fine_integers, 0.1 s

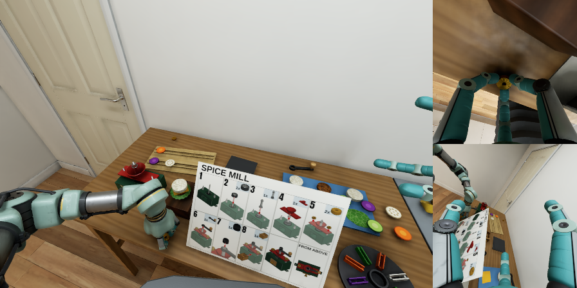R 361 -291 462, 44 90 -7, 90 -43 9, 142, tips 0 -82 147, 71 41 147, -71 41 147. L 386 202 17, 0 0 -100, 68 -73 0, 22, tips 0 17 147, 17 -10 146, -17 -10 147. Base. Camera 110 5 669, 77 6 -63, 7 -100 0
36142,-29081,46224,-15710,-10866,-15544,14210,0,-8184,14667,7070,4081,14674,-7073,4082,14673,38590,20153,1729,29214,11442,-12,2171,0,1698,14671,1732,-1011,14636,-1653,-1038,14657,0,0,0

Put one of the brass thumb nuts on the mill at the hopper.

36136,-29090,46220,-15708,-10873,-15550,14210,0,-8180,14669,7068,4079,14675,-7068,4079,14675,38587,20089,2020,29214,11440,-13,711,0,981,14366,1082,-599,14319,-938,-515,14344,5,0,2
